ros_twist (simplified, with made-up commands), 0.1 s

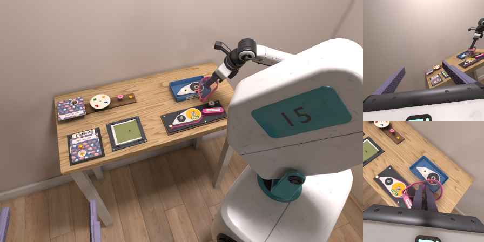R 514 -343 921, 47 7 -88, 15 -99 0, 9. L 349 382 1202, 84 -53 -10, -53 -78 -33, 128. Base. Camera 89 349 1667, 39 -48 -78, -75 -67 4

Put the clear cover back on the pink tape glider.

right_twist: {linear: {x: -0.009, y: 0.157, z: -0.005}, angular: {x: -0.04, y: 0.00, z: -0.64}}
right_gripper: {position: 0.000}
left_twist: {linear: {x: 0.000, y: 0.000, z: 0.000}, angular: {x: 0.00, y: 0.00, z: 0.00}}
left_gripper: {position: 0.128}
cmd_vel: {linear: {x: 0.000, y: 0.000}, angular: {z: 0.00}}
